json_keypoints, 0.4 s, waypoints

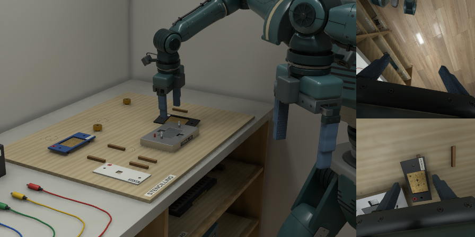R 269 -509 59, -11 -12 -99, -75 -65 16, 72. L 342 238 246, 0 0 -100, 0 100 0, 110. Base. Camera 819 887 567, -36 -87 -34, -93 37 2
{"right": {"points": [282.5, -494.9, 177.4, 303.8, -479.0, 51.7, 235.1, -538.5, 66.2]}, "left": {"points": [341.6, 238.3, 365.5, 341.5, 303.2, 245.5, 341.7, 173.2, 245.6]}, "base": [0.0, 0.0, 0.000]}

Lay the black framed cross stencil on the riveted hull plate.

{"right": {"points": [280.0, -500.3, 152.6, 297.8, -485.6, 27.5, 235.1, -540.0, 40.5]}, "base": [-0.1, 0.0, 0.000]}
